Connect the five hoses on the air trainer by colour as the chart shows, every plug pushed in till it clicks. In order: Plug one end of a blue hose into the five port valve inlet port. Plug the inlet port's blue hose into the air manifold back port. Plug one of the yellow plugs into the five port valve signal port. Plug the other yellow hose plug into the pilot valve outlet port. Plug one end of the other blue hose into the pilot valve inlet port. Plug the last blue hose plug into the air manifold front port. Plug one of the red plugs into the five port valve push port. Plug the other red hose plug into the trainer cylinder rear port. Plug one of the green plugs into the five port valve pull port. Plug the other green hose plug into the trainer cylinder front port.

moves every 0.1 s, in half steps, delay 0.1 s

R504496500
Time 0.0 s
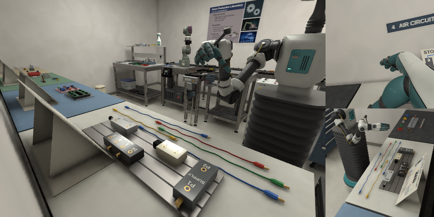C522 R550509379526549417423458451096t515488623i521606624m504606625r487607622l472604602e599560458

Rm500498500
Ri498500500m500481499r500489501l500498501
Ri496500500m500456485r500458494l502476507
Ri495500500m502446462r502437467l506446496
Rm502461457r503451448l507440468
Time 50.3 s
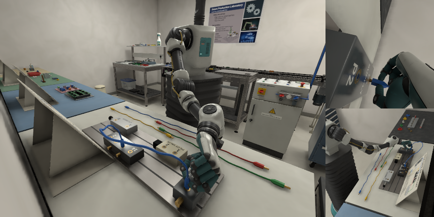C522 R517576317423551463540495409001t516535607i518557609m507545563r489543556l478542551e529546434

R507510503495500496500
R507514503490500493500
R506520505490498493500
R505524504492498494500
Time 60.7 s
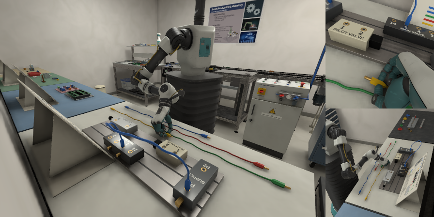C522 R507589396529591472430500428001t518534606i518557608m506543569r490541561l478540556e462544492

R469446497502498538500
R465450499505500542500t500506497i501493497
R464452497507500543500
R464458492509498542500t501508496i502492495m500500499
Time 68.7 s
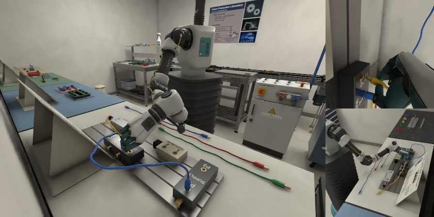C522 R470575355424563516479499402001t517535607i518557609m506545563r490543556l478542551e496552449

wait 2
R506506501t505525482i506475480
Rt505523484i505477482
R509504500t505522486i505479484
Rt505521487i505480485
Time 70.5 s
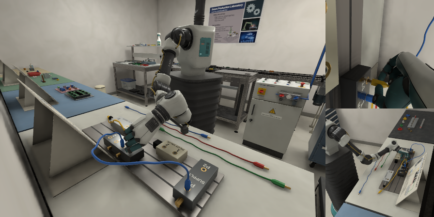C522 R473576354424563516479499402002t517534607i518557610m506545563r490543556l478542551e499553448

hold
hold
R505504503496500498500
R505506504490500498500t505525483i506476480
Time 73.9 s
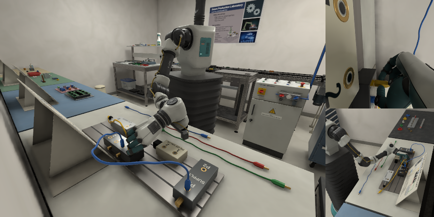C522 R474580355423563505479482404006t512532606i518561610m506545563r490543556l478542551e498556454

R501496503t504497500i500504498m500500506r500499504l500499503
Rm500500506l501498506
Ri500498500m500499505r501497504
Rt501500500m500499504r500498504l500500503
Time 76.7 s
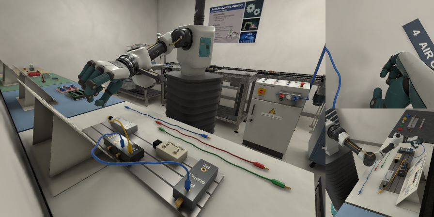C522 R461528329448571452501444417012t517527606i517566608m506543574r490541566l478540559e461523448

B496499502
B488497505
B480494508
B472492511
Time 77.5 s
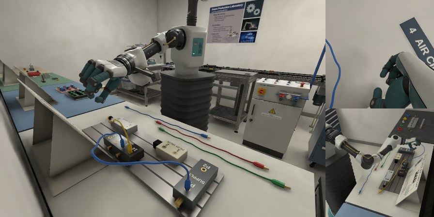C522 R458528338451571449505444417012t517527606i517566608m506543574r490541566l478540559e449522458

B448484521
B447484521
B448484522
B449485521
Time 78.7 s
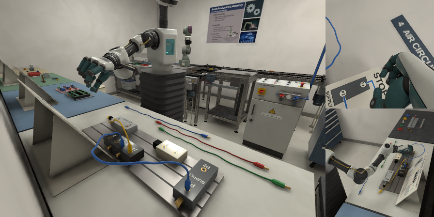C522 R445528361459571442517444419012t517527606i517566608m506543574r490541566l478540559e423523477

hold
hold
hold
hold
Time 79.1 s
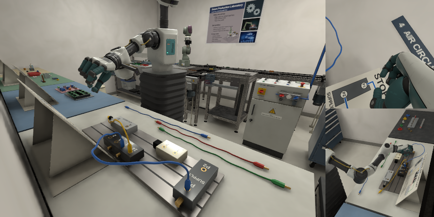C522 R446528361459571442517444419012t517527606i517566608m506543574r490541566l478540559e422523477

hold
hold
hold
R506514492500488500500
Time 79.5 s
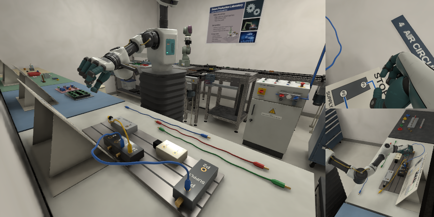C522 R446528361459571442517444419012t517527606i517566608m506543574r490541566l478540559e422523477

R508532482500476500500
R508550477500468500500
R507556481500462500500
R508558488501460498500
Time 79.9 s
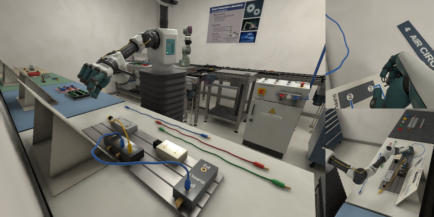C522 R447536357468571437530444423012t517527606i517566608m506543574r490541566l478540559e421523479

R506558496501458498500
R506556507501458498500
R503552512502460496500
R500536515502468496500
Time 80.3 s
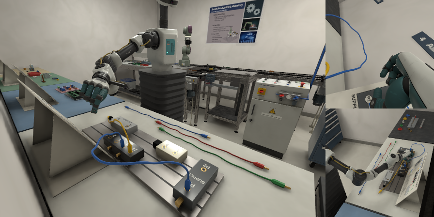C522 R449548356488571431550445434012t517527606i517566608m506543574r490541566l478540559e419524481

R500520515501480498500
R500512515500486500500
R500510515501488498500
R498508514501488498500e486482502
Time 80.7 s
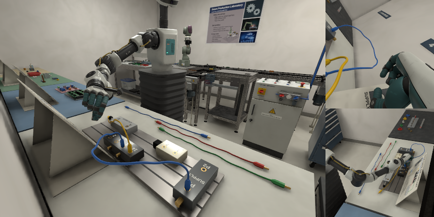C522 R449553357499572430558444441012t517527606i517566608m506543574r490541566l478540559e418523482

R498510514501488498500e482472501
R501506516500488500500e481460498
R502518521502488501500e483460499
R503508517
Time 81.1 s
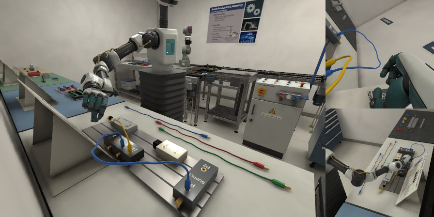C522 R449556359506572431562443446012t517527606i517566608m506543574r490541566l478540559e415517482

hold
R503494508
hold
hold
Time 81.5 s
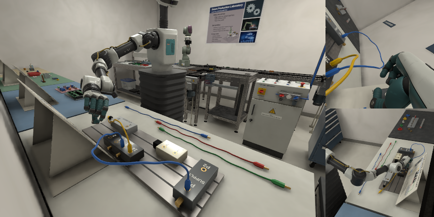C522 R449557360507572431564444447012t517527606i517566608m506543574r490541566l478540559e414516482

hold
hold
R506498507507502510500
R507504508513502519500
R508508510518500528500
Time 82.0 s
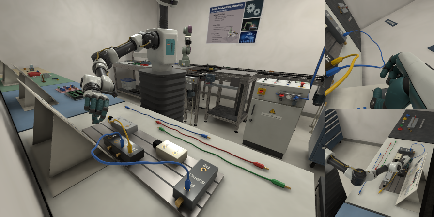C522 R449558360502576435566450444012t517527606i517566608m506543574r490541566l478540559e414516481

R508506512521498532500
R508504517522496534500
R506502520523494532500
R504500526524492533500
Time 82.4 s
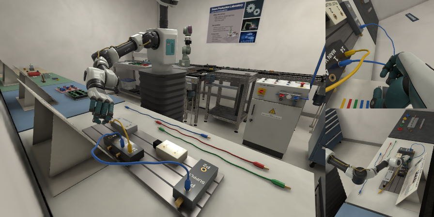C522 R449560363486583446576474441012t517527606i517566608m506543574r490541566l478540559e416515479

R502498529524490533500
R500496533525486531500
R499496535523484531500
R499496539522482528500
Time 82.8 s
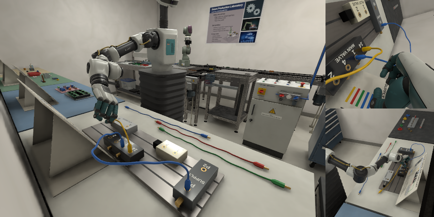C522 R449560369471586458584502446012t517527606i517566608m506543574r490541566l478540559e417513477

R499498541523478526500
R496498542523474522500
R497502540522474519500
R497506536517476515500
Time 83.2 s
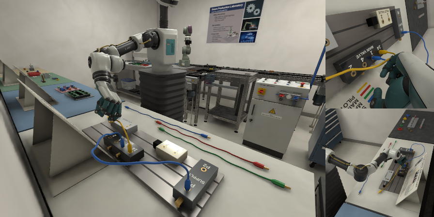C522 R448561377463587466590523462012t517527606i517566608m506543574r490541566l478540559e417511476

R500508529514480509500
R501502518507488503500
R500498509
hold
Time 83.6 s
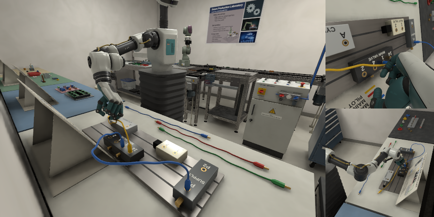C522 R448562380463587467592529473012t517527606i517566608m506543574r490541566l478540559e417510476

R501496503500500500500
hold
hold
B496500499
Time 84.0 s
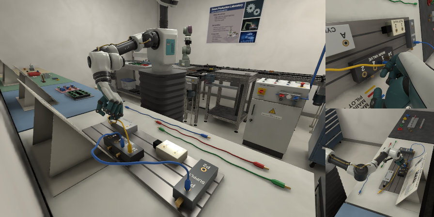C522 R448562380463587468592529473012t517527606i517566608m506543574r490541566l478540559e417510476

B485498498
B474497497
B471497496
B479498497
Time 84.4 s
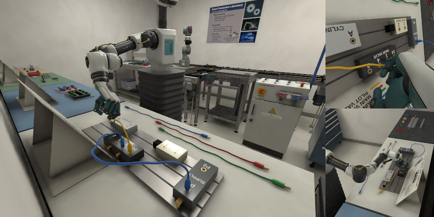C522 R440562386463587468592529472012t517527606i517566608m506543574r490541566l478540559e410509483

hold
hold
hold
hold
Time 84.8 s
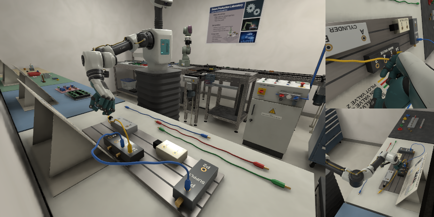C522 R439563389463587468592528472012t517527606i517566608m506543574r490541566l478540559e409512484

hold
hold
hold
hold
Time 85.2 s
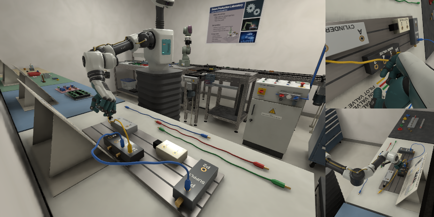C522 R438562389463587468592529472012t517527606i517566608m506543574r490541566l478540559e408510484

hold
hold
R500502513506494501500
R496508527514486502500
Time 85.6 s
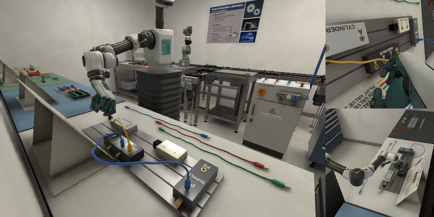C522 R438563389463588469592529473012t517527606i517566608m506543574r490541566l478540559e408510484

R491512540520480505500
R491514549525476503500
R489514552528474502500
R492512556529474500500
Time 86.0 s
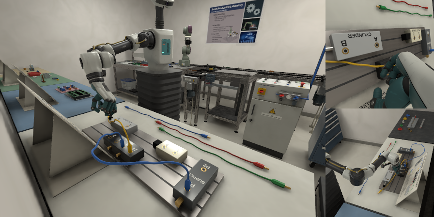C522 R436566398466591477594534493012t517527606i517566608m506543574r490541566l478540559e408509484

R492512556529476498500
R490510559530476496500
R488508559529476494500
R488504559528476493500
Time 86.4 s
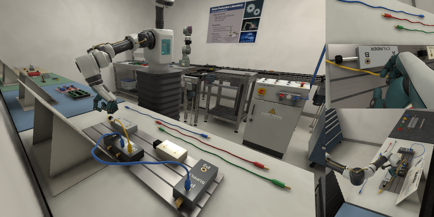C522 R435569409471595490594530516012t517527606i517566608m506543574r490541566l478540559e408508484

R488504559528478491500
R489502561529478489500
R490504559528478487500
R490508559526478486500
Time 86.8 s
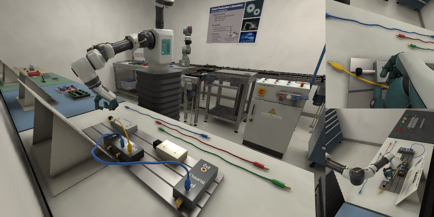C522 R432571421479598505592518536012t517527606i517566608m506543574r490541566l478540559e408508484

R490518559525478485500
R490526559523480484500
R491536553519484487500
R494538541513490491500
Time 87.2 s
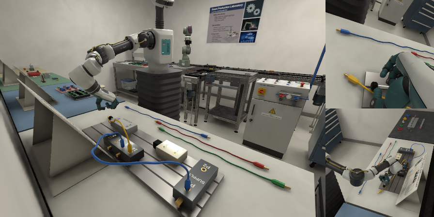C522 R431576432488598517587502550012t517527606i517566608m506543574r490541566l478540559e408511485

R497526525506494496500
R499508511503498499500
hold
hold
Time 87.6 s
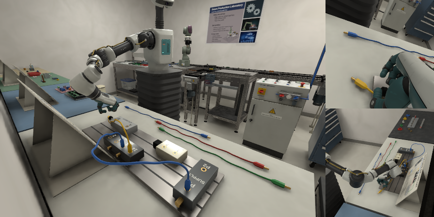C522 R430580435490597520585498552012t517527606i517566608m506543574r490541566l478540559e409514486

hold
R494508517493494497500
R488524532488490492500
R483536536488490492500
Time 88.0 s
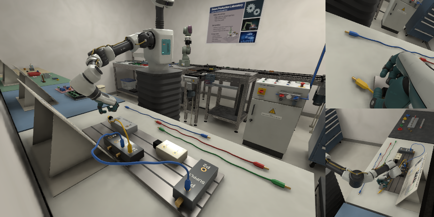C522 R429583437491598516584499555012t517527606i517566608m506543574r490541566l478540559e405509487

R489542528492492494500
R495542515
R500536509
R503520503
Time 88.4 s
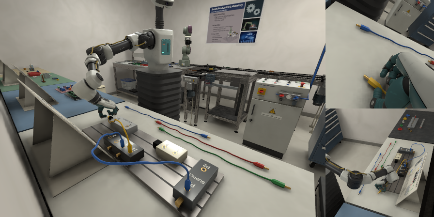C522 R427591441493599512582498558012t517527606i517566608m506543574r490541566l478539559e405512489

R501508503
hold
hold
R502498505500500500500l500500502
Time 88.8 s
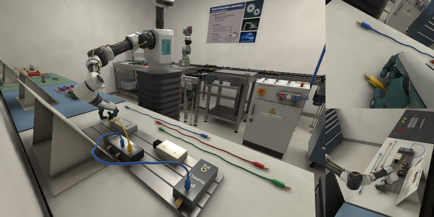C522 R428592440494599511581499558012t517527606i517566608m506543574r490541566l479540558e405513489

R506494507498498499500l500500503
R509494509497496497500
R511496509497496497500l501499502
R511498509496498498500
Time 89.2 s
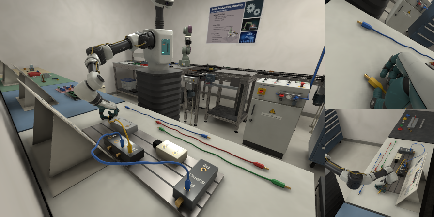C522 R429592441496600509580498560012t517527606i517566608m506543574r490541566l479539560e403509489

R509500509l500500499
hold
hold
hold
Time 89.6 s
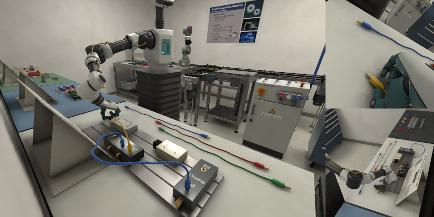C522 R430593442496600508580499560012t517527606i517566608m506543574r490541566l479539560e403508490

Rt500502500i500497500
Rt500505500i500495500
Ri501495500
Ri501495500
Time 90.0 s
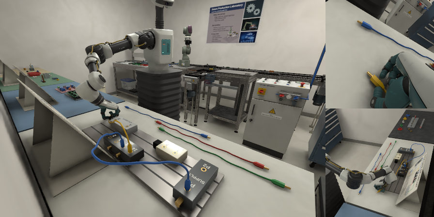C522 R430593442496600508580499560007t517531607i518562608m506543574r490541566l479539560e403508490

Rt500502500i500495500
Rt500497500i500499500
R501498503t500500499i500497498m500500499
Rt501502498m500500497r500500498l500500498
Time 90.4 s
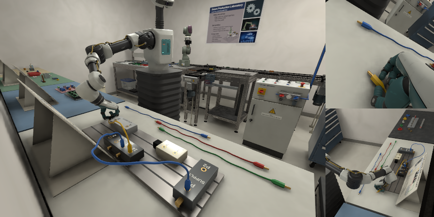C522 R430593442496600508580499560006t517530606i518559608m506543574r490541566l479539560e403508490

Rt501504498i501496498r500500497
Rm500500497r500500497l501500497
Rt500503499i501495498m500500497r500500497
Rt500503499i501494498m500500497r500500497l501501498
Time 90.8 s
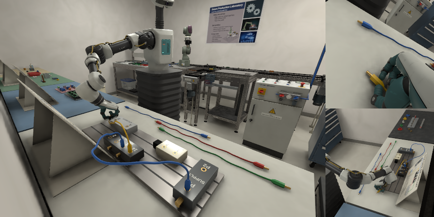C522 R430593442496600508580499560003t518533605i518559608m506543570r490541562l479539556e403508490

Rt499502500i500495498m500500497r500500497l500500498
Rt499501500m500500497l500500498
Ri501496498m500501498r500501498l500501498
hold
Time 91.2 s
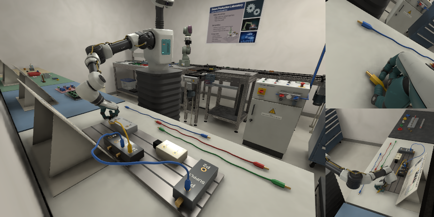C522 R430593442496600508580499560003t518533606i518558608m506544566r490541559l479540554e403508490

Rl500501499
hold
hold
R504478502508500506500t500503498i501495497
R505458498516500512500t500507496i502491495
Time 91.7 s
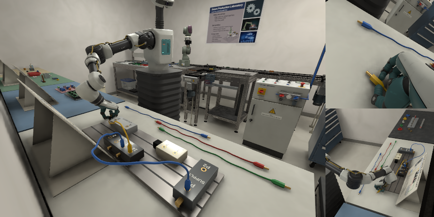C522 R430593442496600508580499560003t518533606i518558608m506544566r490541558l478541553e403509489

R518440484515500516500t500510495i502489493m500500499r499501499
R533430471509502515500i502489494l500500499
R551426457496504509500t501512494i502487493m500500499
R560426446485506504500t501513493
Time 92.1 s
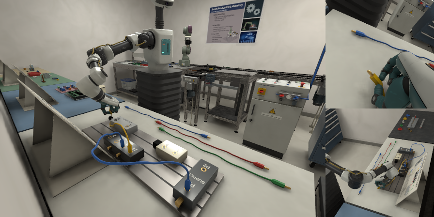C522 R433581438487598517581501559002t518533607i520557608m506544565r490542558l478541552e407512486

R566422442476508500500t501514492i501487492m500500499r500501499
R570416444473508496500t502515491
R568426443471512496500t501511494i501491495
R567444441469516495500t502511494i502490495
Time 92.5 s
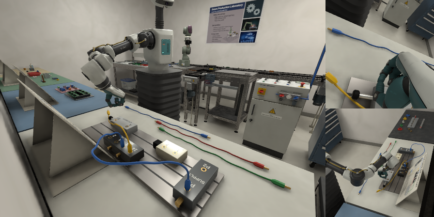C522 R446566425487599502584510554000t518539604i520550605m507544564r490543557l478541552e410510483

R555466448473516496500t500501503i500501503m500499510r500497509l501498508
R531484470t500502502
Rt500503501
Rt501509495i501491495m500501501r500500501l500500501
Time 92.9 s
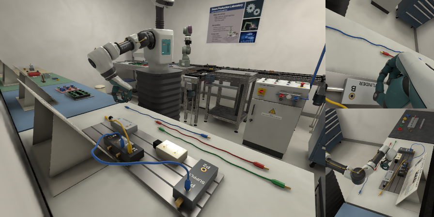C522 R455561416489599489588515545000t517540607i520552608m507543573r490540565l479539559e413513481

Rt502510493i502489493m500500497r500500497l501500497
R496498509500498500500t502507495i501492495r500500498l501500498
R477504522504494500500t501500498i500500498m500499499
R454510538510490498500t501491500i499511500m500500502r500500502l500500501
